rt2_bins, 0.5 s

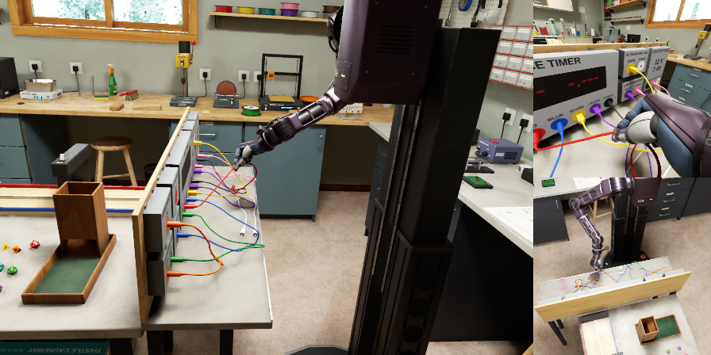R 346 -331 158, 49 33 -80, 55 -84 -1, 0, tips 12 34 106, 15 40 105, 6 37 55, -8 33 50, -18 33 46. Base. Camera 357 868 611, -9 -92 -38, -100 7 6

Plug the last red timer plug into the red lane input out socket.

0 123 115 153 130 127 126 255 128 128 128 128 128 128 128 129 126 128 129 127 128 129 126 128 128 128
